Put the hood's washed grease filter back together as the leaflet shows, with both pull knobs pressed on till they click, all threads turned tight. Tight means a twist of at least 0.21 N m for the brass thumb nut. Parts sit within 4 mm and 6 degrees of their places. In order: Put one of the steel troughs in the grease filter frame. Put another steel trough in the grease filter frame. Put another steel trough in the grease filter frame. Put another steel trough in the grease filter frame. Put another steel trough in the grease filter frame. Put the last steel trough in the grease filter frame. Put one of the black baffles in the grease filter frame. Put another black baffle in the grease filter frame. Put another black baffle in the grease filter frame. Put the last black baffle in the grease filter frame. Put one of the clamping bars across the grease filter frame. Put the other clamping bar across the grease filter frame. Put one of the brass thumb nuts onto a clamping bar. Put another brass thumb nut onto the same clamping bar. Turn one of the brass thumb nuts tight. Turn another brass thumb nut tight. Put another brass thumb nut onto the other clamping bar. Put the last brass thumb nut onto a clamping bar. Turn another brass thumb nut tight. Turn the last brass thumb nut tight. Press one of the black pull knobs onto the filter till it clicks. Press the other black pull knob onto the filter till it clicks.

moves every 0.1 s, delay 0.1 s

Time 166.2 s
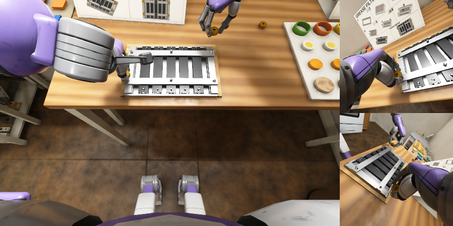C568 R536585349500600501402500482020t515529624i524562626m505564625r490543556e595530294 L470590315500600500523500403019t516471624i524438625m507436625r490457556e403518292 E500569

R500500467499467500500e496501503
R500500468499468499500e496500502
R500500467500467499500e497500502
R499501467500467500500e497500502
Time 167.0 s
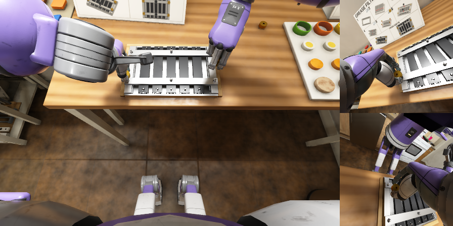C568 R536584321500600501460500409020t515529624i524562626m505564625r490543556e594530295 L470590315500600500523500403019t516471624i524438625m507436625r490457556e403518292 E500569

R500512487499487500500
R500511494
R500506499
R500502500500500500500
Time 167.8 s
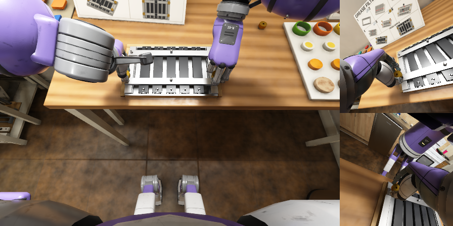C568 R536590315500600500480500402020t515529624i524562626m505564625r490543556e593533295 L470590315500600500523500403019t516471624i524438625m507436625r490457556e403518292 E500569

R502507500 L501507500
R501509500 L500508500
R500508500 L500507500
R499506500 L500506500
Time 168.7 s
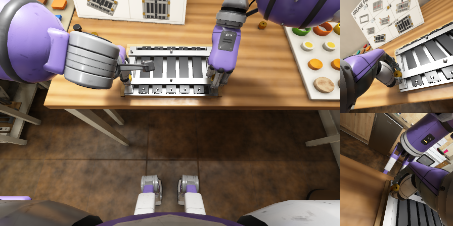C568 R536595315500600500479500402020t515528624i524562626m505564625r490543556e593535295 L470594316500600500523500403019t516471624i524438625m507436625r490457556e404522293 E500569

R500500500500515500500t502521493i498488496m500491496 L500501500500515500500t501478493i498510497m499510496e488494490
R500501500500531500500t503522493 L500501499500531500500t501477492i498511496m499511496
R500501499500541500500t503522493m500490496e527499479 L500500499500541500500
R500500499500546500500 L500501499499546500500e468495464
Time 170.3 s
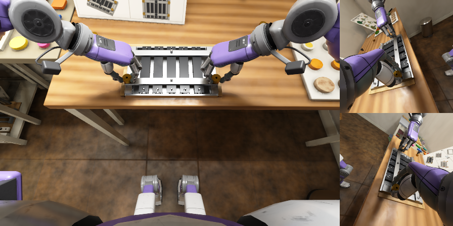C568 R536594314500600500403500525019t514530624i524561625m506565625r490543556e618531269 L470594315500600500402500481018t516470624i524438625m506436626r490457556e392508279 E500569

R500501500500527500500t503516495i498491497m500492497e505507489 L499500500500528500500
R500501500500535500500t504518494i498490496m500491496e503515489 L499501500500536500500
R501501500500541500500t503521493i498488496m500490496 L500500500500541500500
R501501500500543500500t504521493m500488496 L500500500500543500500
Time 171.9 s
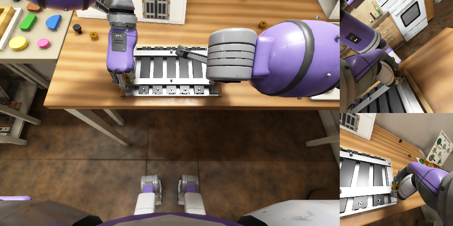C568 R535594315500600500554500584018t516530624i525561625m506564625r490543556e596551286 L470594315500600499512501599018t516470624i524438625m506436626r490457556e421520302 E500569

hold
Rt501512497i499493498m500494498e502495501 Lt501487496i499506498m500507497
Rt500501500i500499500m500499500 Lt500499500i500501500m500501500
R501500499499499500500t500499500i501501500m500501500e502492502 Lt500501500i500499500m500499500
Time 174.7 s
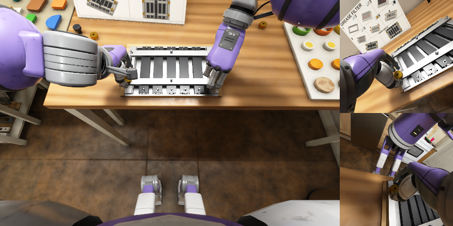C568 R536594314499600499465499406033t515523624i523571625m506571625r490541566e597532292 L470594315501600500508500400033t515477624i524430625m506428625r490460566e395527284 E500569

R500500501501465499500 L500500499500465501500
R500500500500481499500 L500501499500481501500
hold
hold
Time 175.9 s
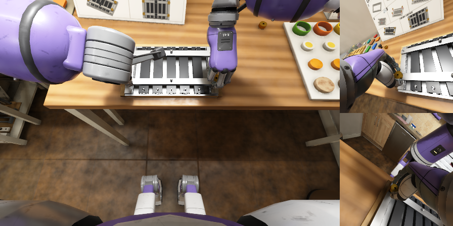C568 R536594315500600500506500400024t515525625i524564625m506563626r490541566e588531299 L470594315500600500548500412024t515475625i524437626m506436625r490460566e408532294 E500569

Ri500495500m500501499 Lt500498500i500501500m499500500
Rt500509498i500498499m500495498 Lt500491498i499505498m500503498r500500499
Rt501516496i499494497m500491497r500500497 Lt501483496i499509498m500506497r500500497
Rt501517495i499493497m500491497 Lt501483496m500508497
R500500501500501500500t501516496r500500497 L500500500500501500500i499509497r500500497
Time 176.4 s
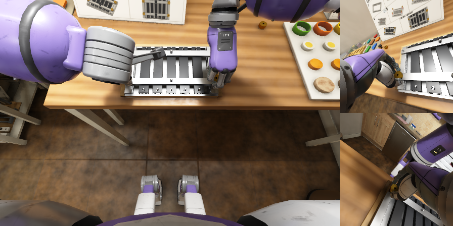C568 R536594315500600500506500400021t515527624i524562625m506563625r490541565e588531299 L470594315500600500548500412021t515473624i524438625m506437625r490460565e408532294 E500569

R500500501500513500500m499491497r500500497e507497496 L500500500500513500500r500500497
R500500501501529500500i498493498 L500500501500529500500
R500500500501542500500t501517495i498492497m499489496r500500497 L501500500500542500500r500500497e467485472
R501500500500550500500t502519494i498490497m500488495r500500497 L501500500500549500500t502483495i498509497r500499497
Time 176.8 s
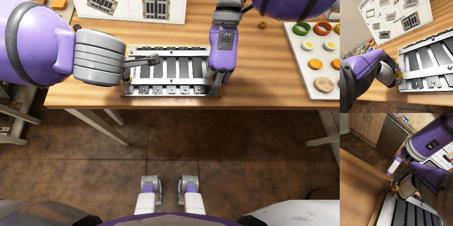C568 R536594315500600500485500401020t515528624i524562625m506563625r490541561e591531297 L470594316500600500529500404020t515473624i524438625m506438625r490460561e403530291 E500569

R501501501500552500500t502521493i498489496m500487494e535499472 L501501500500552500500t502480494i498510497m500508497
R501501501500552500500r500501497 L501501499499552500500t502478493i498511496m499509496r500499498e473482467
R502500501500547501500 L501500499499547499500t502477493i498512496m499510496r500499498
R502500501500542501500 L502501499499542499500t502478493i498513496e492479489
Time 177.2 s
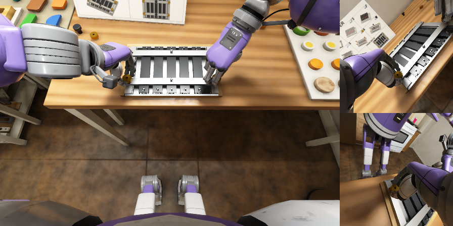C568 R536594315501600500421501438019t516528624i524562625m506562625r490541558e606531285 L470594315499600500455499411019t515472624i523438625m506438625r490459558e389523276 E500569

R502500500500537501500t501521493r500501499 L501501499500538499500r500499499
R501500500500533501500 L501500499500533499500
R501500500500529500500 L500500499500528500500
R502500500500527500500e510493485 L500500500500526500500e504500506
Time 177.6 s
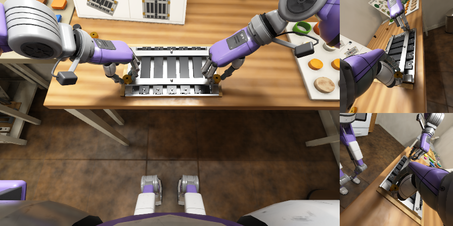C568 R536594315500600500400500492019t515528624i524562625m506562625r490542556e615530274 L470594315500600500413500451019t515472624i523438625m505439625r490458556e388514275 E500569

R502500499500528500500 L501501500500527500500e501517504
R502501499500532499500 L500501499500533500500e502526506
R502501499500537499500 L500500498500538500500
R502501498500539500500 L500500498499540500500
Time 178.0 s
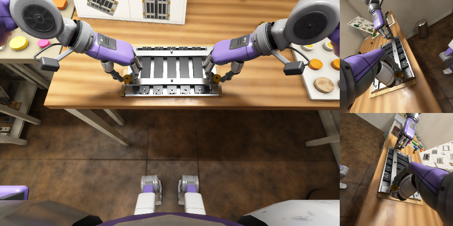C568 R536594315500600500406500535019t515529624i524562625m506563625r490542556e619527268 L471594315500600500400500491019t516472624i523438626m505439625r490458556e390518277 E500569

R502501498500540500500 L500500498499540500500
R502501498500540500500 L500500498500540500500
R502501498500545499500 L500501498501545500500
R501501499500550499500 L500500498500549500500e532501529
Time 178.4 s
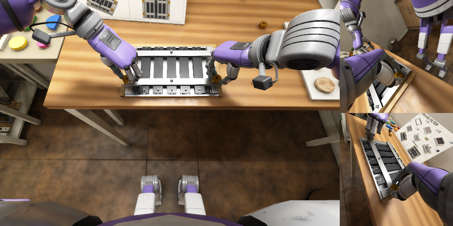C568 R536593314500600499442500581019t515529624i524562625m506563625r490542556e619530266 L470593314500600500413501550019t515472624i523438626m505439625r490458556e397523286 E500569

R501500499500553499500 L499500499500551501500
R501500498501553500500 L499500499500552501500e537498526
R501500498501548499500 L499500499501548501500
R500500498500541499500e464518530 L499500499501541501500e528492516
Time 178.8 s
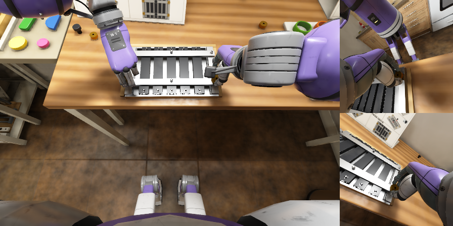C568 R536594314499600500515500599019t516529624i524562625m506563625r490542556e608540280 L470594314501600499472501596019t515472624i523438626m505439625r490458556e412524297 E500569

R500500498499527499500i499490497m499486494r500501500 L499500500500527501500t500483495i499510497m501506498r499499499
R500500499499510499500 L499500500500509501500t500484495m501505498
R500500499500502499500t500518495i499491498m499487495 Lt500483495
Rt500520494i498490497m500486494 Lt501481494i498511496m500507497
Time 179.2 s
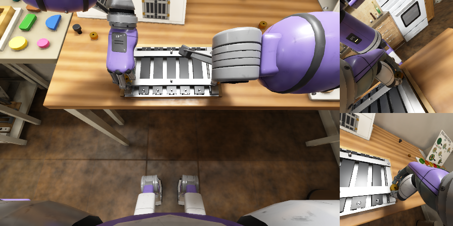C568 R536594314499600500554500584019t516529624i524562625m506563625r490543556e598545288 L470594314500600499512501599019t515473624i524438626m506439625r489457555e419522302 E500569

Lt502478493i498512496m499508496
Rt500518495i498492498m500488495 Lt502480494i498510496
Rt500508498i499497499m499495498e500495502 Lt501492498i500504499m500503499
Rt500500499i500501500m499500500 Lt500501500i500499500m501499500
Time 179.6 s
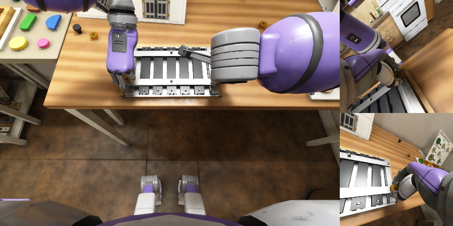C568 R536594314500600501554500584019t516528624i524562625m507563625r490543556e598545288 L470594314500600500512501599019t514473624i523438625m506439625r489457555e419522302 E500569

Rt500499500m499501500e501492502 Lt500501500i500499500m501499500
R500500499499498500500t500498500i500502500m499502500 L499500500500498500500t500502500i500498500m500498500
R500500500499485500500t500498500i500502500m500502500e512488494 L500501500500486500500t500502500i500498500m500498500
R501501500500470500500t500496500i500505500m500505500 L501500500500471500500t500504500i500495500m500495500r500500501e482501491
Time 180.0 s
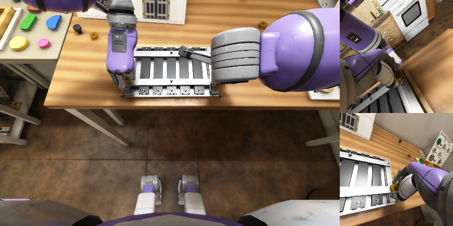C568 R536594314500600500550500586024t516526624i525565626m505565626r490543556e598542289 L470594314500600500508500600024t514476624i524436626m506436625r489457555e419522302 E500569

R501500500500458500500i500506500m500506500r500498504 L501499500500459500500t501504500i500493500m500492500r500502505
R501499500500451500500m500504500r500497506 L501499500501451500500t501501500m500494500r500501505e466499478
R500499500500448501500t499499500i499502500r500497507 L501500500500448499500m500497500r501501505
R500499500500448501500m501500500r500499506 L501500500500449499500r501501505e464498471
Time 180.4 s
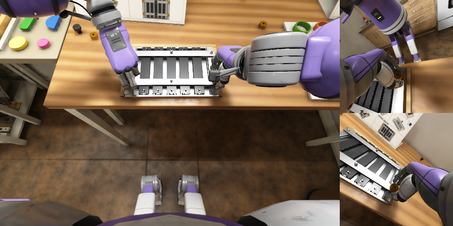C568 R536594314501600499488501599033t516523624i524571626m506571626r490541561e611535278 L470594314499600500447499584034t514479624i524429626m506429625r489458560e409523296 E500569

R501500501500451501500 L500500500500452499500r500501505
R501499501500457501500 L500499501500458499500r500501504
R500498501501461501500r500500501 L500500501500461499500e480493477
R500499502500463501500 L500501501500462500500t500499500
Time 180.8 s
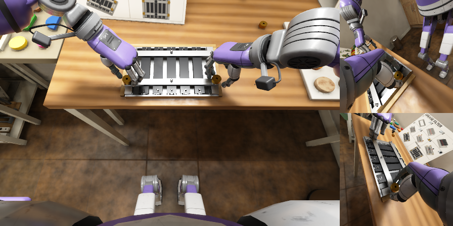C568 R537594314501600499427502568033t515522624i524571626m507571626r490540565e619528266 L470594314500600500405500531034t515478624i524429626m506429625r490459565e395522284 E500569

R500499502500463501500 L500500500501463500500
R500500502500463501500 L500500500500464500500
R500500501500466501500 L500499500500466499500
R499499500500469501500 L500500499500469500500
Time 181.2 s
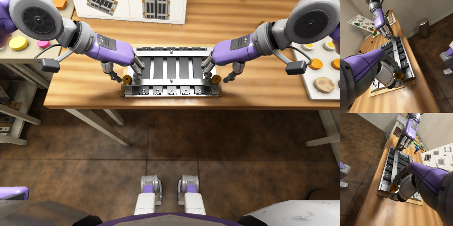C568 R537594315501600500402501520034t515522624i524571626m507571626r490540566e618525269 L470594315499600500403499476033t515477624i524429626m506429625r490460566e389517276 E500569

R499499500500469500500 L501500499500469500500
R499500500500466500500e485502522 L501500500500467500500
R499501500500465500500 L499500501500465500500
R500500501500462500500 L499500502501461500500
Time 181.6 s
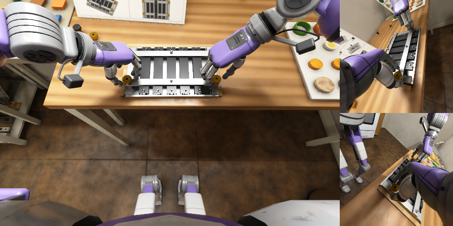C568 R536594315500600500404500471034t515522624i524571626m507571626r490540566e613527277 L471594314499600499425499434033t515477624i524429626m506429625r490460566e387519273 E500569

R500500500500456499500 L499500502501455500500
R499500500500450499500e467500533 L500500501501450500500e521516528
R499501500500448499500 L500500501501448500500
R500500501500449499500e464497527 L500500501500448500500e539516540
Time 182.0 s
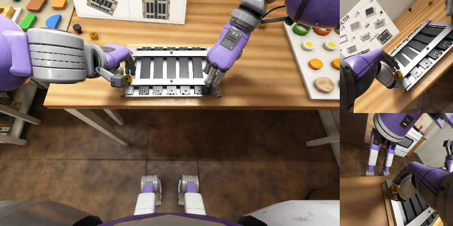C568 R536593315500600500445500416034t515522624i524571626m507571626r490540566e602529289 L470594315500600500485500401033t515477624i524429626m506429625r490460566e391527279 E500569

R500501500500454499500e469493522 L499500500500454501500
R500500500500463499500 L499500499500463502500
R500500500500478499500 L500501499500478501500
R500500500
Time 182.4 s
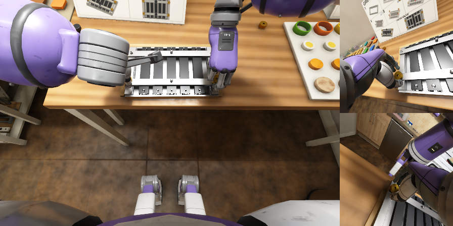C568 R536593314500600499504499400034t515522624i524571626m507571626r490540566e589527299 L470593315501600501546500411033t515477624i524429626m506429625r490460566e406533292 E500569

L500500499499499501500
L500500499
hold
Rt500503500i500496500m500496500 Lt500497500i500504500m500503500
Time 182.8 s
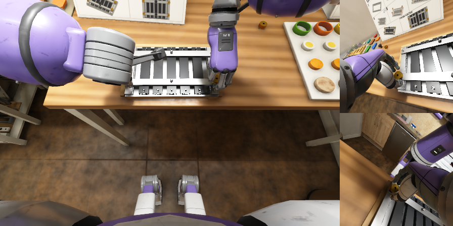C568 R536594314500600500506500400034t515522624i524571626m507571626r490540566e587527299 L470593315500600500548500412033t515477624i524429626m506429625r490460566e408534294 E500569

Rt500505500i500495500m500494500 Lt500495500i500506500m500505500
Ri500495500 Li500506500m500505500
Rt500504500i500494500m500494500 Lt500496500i500506500m500505500
Rt500504500i500494500m500499499 Lt500501500i500506500m500505500
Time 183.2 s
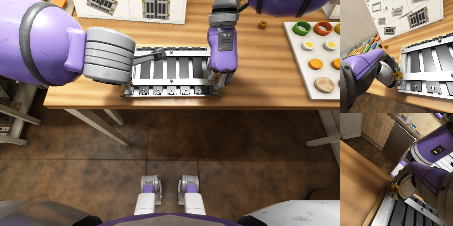C568 R536594314500600500506500400024t515527624i524566626m507566626r490540566e587527299 L470594315500600500548500412024t515474625i524435626m506434625r490460566e408534294 E500569

Rt500501500i500499499 Li500501500m500505500
Rt501508498i499496498m499494498r500500499 Lm500503500
Rt501515495i499492497m499490496r500500497 Lt501489497i499506498m500503498r500500499
Rm499490497 Lt502481495i499510497m499507496r500500497
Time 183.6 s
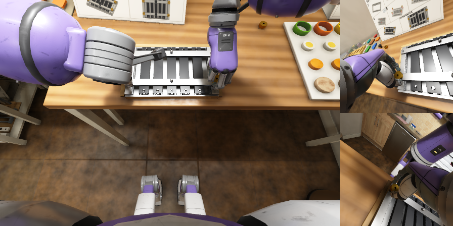C568 R536594314500600500506500400021t515529624i524564625m506565625r490540565e587527299 L470593315500600500548500412023t515475625i524436626m506437626r490460566e408534294 E500569

Rt501514496i499491498r500500497 Lt501486497i499508498m499505497
R500499500500503500500t501514496m500491497r500500497 L500500500500504500500t501485496i499509497m500506497r500500497
R500499500501518500500t501515496e511498494 L500500500500518500500t502484496i498510497m500506498r500500497e486490490
R501500500501533500500r500500497 L501500500500533500500
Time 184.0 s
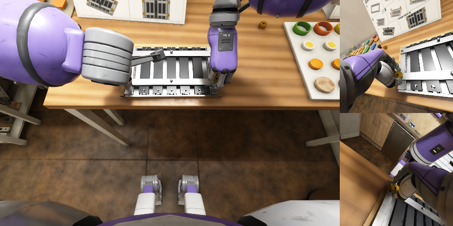C568 R536594314500600500501500400019t515529624i524563625m506564625r490540561e588527299 L470594315500600500543500410019t515472624i524438626m506438624r490460562e407534293 E500569

R501500500500545500500t502516495e530500480 L501500500500544500500r500500497
R501500500500550500500t503518495i498491497m500489496r500501497 L502500500500550500500t502482495i498511497m500507497e462483463
R502500500500553501500t503521493i498490496 L502500499500553499500t502480494i498512496m500508497r500499497
R502500500500552501500m500488495r500501498 L501501498499551499500t503477493i498513496m500509496
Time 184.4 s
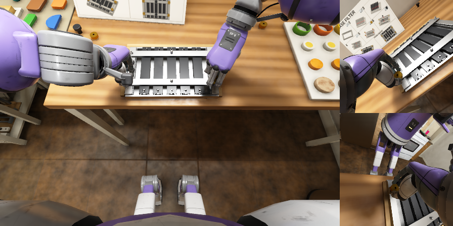C568 R536594314501600500438501422019t514529624i524562625m506564625r490541558e599527292 L470594315499600500476500403019t514472624i524438626m506438625r490459559e394528282 E500569

R502500500500547501500t504521493r500501499e530497469 L502501498500546499500r500499498e486480480
R502500500500541500500 L502501498500542499500t503478493r500499499
R502499500500538500500i497489497r500501499 L501500497499538499500t504478493r500499499
R502499499500533501500 L501500498499532499500
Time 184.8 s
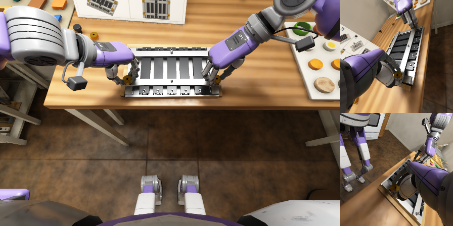C568 R536594314501600499402501478019t514530624i525563625m507564626r490542556e612526279 L471594314500600500421500439019t513472624i524438626m506438625r490458557e387519273 E500569

R502500499501531500500 L501500499500530500500
R502500499501530500500e510493484 L501500499500530501500e505503508
R502500499500532500500 L501501498500532500500e504520507
R502500498500533500500 L501501498500534500500e504524508
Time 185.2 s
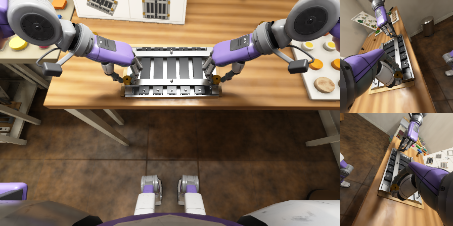C568 R536594314500600500403500525019t515530624i524563626m507564626r490543556e617524270 L471594314499600500402499481019t514472624i524438626m506438625r490458556e389515276 E500569

R502500498500535500500 L501500497500536500500
R502501498500537499500 L500500497500537500500
R501501498500539499500 L500500497499539500500
R501500498500540500500 L500500498499540500500
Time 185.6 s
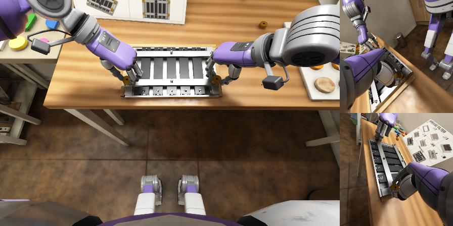C568 R536594314500600500430501571019t515531624i524564626m507565626r490543556e620525266 L470594313500600500406500535019t514472624i524438626m506438625r490458556e393523281 E500569

R501500498500546500500 L500500498500546501500e529503528
R501500499500551500500 L499500498501550501500
R500500500501554499500 L499501499500553501500e537500529
R500500500501552499500 L498500500500551501500t504477492i498513495m499508497r500499499
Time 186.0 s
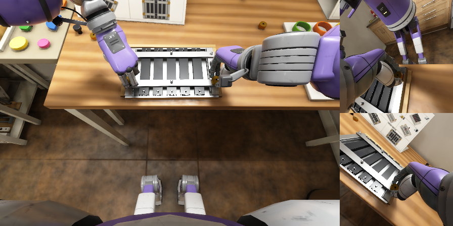C568 R536594314499600499494501600019t516530624i524564626m507564625r490543556e614531274 L470594313501600500451500587019t514472624i524438626m506439625r490458556e404526292 E500569

R500500500500545499500 L498500500500546501500e531495520
R499500499500536499500e467512528 L498500500500537501500t504478493e525491515
R499500499500520499500 L499500500500520501500t504479494i497512496m500507498
R500500499500506499500 L499500500t503478493m500507497
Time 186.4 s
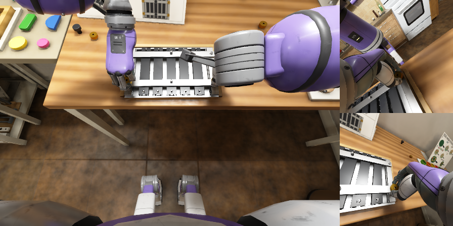C568 R536594313499600500552500586019t516530624i524563626m507564625r490543556e599539289 L470594313501600499511501599019t515472624i525438626m505439625r490457555e417524301 E500569

Li497513495
R500500500 Lt503477493i498514495
Rt500513496i499492497m500493497 Lt502485496i499509497m500505498
Rt500503499i500498499m500498499 Lt501496500i500502500m500501500
Rt500499500i500501500m500501500 Lt500501500i500499500m500499500
R500500500500499500500t500499500i499502500m500501500 Lt500501500i500498500m500498500
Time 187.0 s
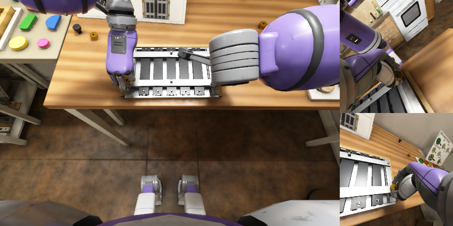C568 R536594314500600500553500585021t516528624i524564625m507564625r490543556e597540290 L470594313500600499512501599021t515473625i524437626m505438625r490457555e418523302 E500569

R500500500500494500500t500499500i499502500m500502500 L499501500501495500500t500502500i499498500m500498500
R500500500500480500500t500498500i500503500m500502500 L500500500501480500500i499497500m500498500
R500500499500465500500t500494500i500507500m500506500r500499502e529483477 L501500499500465500500t500505500i500493500m500492500r500501503e478501488
R501499499500455500500t499494500i500505500m500505500r500499505 L501500499500455500500m501493500r500501505
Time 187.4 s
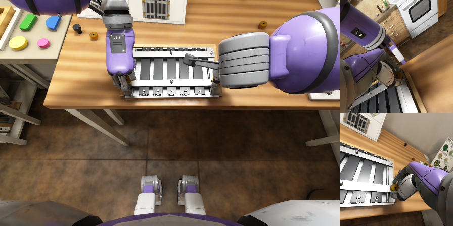C568 R536594314500600500535500594026t516526624i524567626m507567626r490543556e601538288 L470594313500600500492500600026t515476625i523434626m505435625r490457555e416524300 E500569

R501499499499449500500t499497500r500497506 L501500500500449500500t500502500m501495500r500501505e466500476
R501500499499447500500t499500500r500498506 L501500500500447499500t500499500r500501505
R501500500500449501500r500499505 L502499500500449499500r500501505e466497470
R501500501500454502500e515482477 L501500500500454499500r500501504
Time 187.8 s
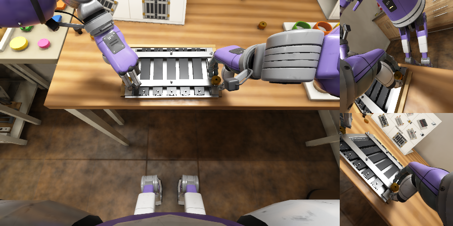C568 R536595313502600499462502592034t515522624i524571626m507571626r490540563e615530273 L470595313499600500426499567034t515478625i524429626m506429625r490458562e402524291 E500569

R501499501500459502500r500501502 L501499501500459499500r500501503
R501499501500462501500 L501499501500462499500i500501500
R501499502500464501500r500500501 L501500501501465500500e485491481
R501499502500465501500 L500500500501465500500
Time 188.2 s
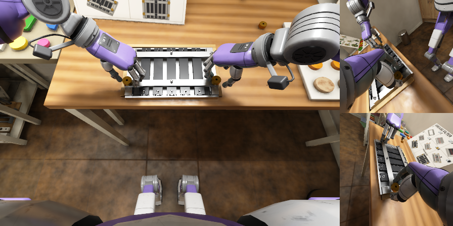C568 R537594313501600499415501553034t515522624i524571626m507571626r490540566e619523267 L471594313499600500401500512033t515478625i524429626m506429625r490460566e392523280 E500569

R500499502500466501500 L500500500500466499500
R499499501500467500500e493508513 L501500500500467499500
R499500501500467500500 L501499500500468500500
R500500500500466501500 L500499500500467500500
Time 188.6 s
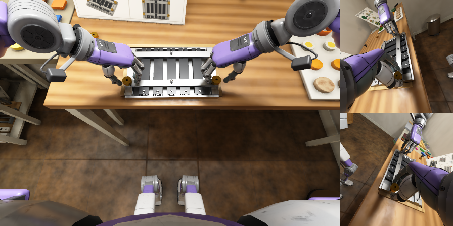C568 R537594314501600500400501505034t515522624i524571626m507571626r490540566e617523272 L471594313500600500408500462033t515478625i524430626m506429625r490460566e387519274 E500569

R500499501500464501500 L500500501500464500500
R500500501500462500500 L500500502500461500500
R499501501500458499500 L499500502501457500500
R499501500500452499500e468501533 L499500502501452500500
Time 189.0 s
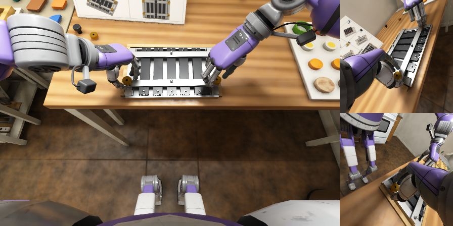C568 R537594314500600500413500451034t515522624i524571626m507571626r490540566e610526281 L471594313500600499441499419033t515478625i524430626m506429625r490460566e386524272 E500569

R499500500500448499500 L499500502501448500500
R499500501501447500500e464498530 L499500502500446500500e536518541
R499501501500451499500 L499501500500450501500
R500500501500457499500e470493520 L499500500500457502500
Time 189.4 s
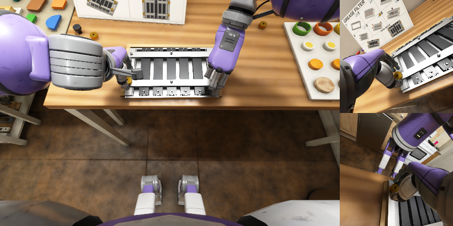C568 R536594314499600500471500404034t515522624i524571626m507571626r490540566e596527294 L470594314501600500515500401033t515478625i524430626m506429625r490460566e396532284 E500569

R500500500501471499500 L500500499500471501500
R500500500501488499500 L500500499500487501500
hold
hold
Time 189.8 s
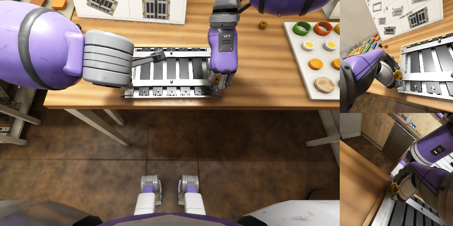C568 R536594314500600500506500400034t515522624i524571626m507571626r490540566e588525299 L470594314501600501548500412033t515478625i524430626m506429625r490460566e407537293 E500569

Ri500499500m500499500 Lt500498500i500502500
Rt500504501i500494500m500494500 Lt500494500i500507500m500505500
Lt500494500
Rt500505500i500494500m500494500 Lt500494500i500507500m500505500
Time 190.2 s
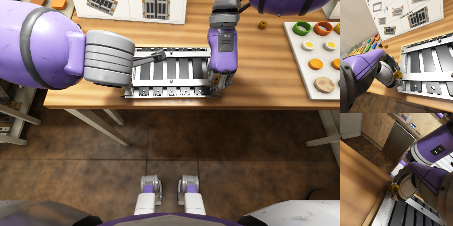C568 R536594314500600500506500400029t515524625i524568626m507568626r490540566e587525300 L470594314500600500548500412027t515474625i524434626m506432625r490460566e407537293 E500569

Rt500506500i500494500m500494500 Lt500499500i500507500m500505500
Rt500506500i500499500m500499500 Lt500500499i500503499m500505500
Rt500501499i500498499m500498499 Lm500505500
Rt501510497i499493498m499494497r500500499 Lt501490498i499506498m500502499
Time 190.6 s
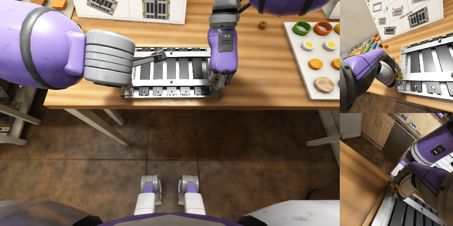C568 R536594314500600500506500400022t515528625i524565626m507566626r490540566e588525300 L470594314500600500548500412022t515475625i524438626m506437626r490460566e407537293 E500569

Rt501517494i498488496m499489495r500500497 Lt502482496i499509498m500504498r500500497
Rt502522493i498486496m499487495 Lt502479495i498510498m500506497
Rr500500497 Li498510497m500507497r500500497
R500500500500510500500r500500497 L500500501500510500500t501482495r500500497
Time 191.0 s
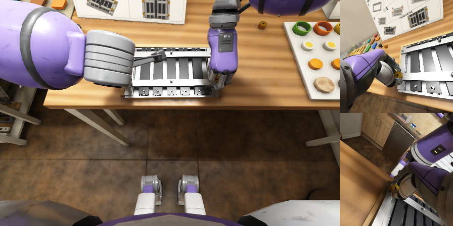C568 R536594314500600500506500400019t515530624i524563625m506564625r490540563e587525300 L470594314500600500548500412019t515472625i524439626m506437625r490460563e407537293 E500569

R501500500500526500500r500500497e516500491 L500501501500526500500e479486486
R501500500500539500500r500500497 L501501500500540500500r500500497
R501500500500548500500 L501500500500548500500t502479494i498511497m500507497r500499497
R501500500500551500500t503522492r500501497e535499472 L501500499500551500500t502477493i498512496m499509496e464482461
